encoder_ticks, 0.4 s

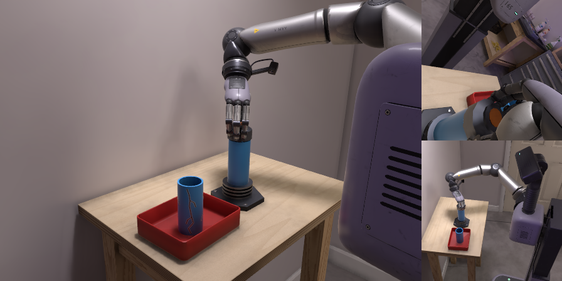R joints 116 35 53 72 151 93 66, 485 -144 163, 0 -1 -100, -74 67 0, 47, tips 12 9 104, 18 68 105, 3 69 105, -10 63 102. Torso joints 785. Base. Camera -56 356 380, 75 -58 -31, -61 -79 1
3368,2451,2650,2862,3764,3107,2796,47,12,9,104,18,68,105,3,69,105,-10,63,102,785,0,0,2048

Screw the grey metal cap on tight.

3524,2672,2565,3181,3655,2648,3450,32,14,27,102,17,59,104,3,62,104,-11,61,102,784,0,0,2048
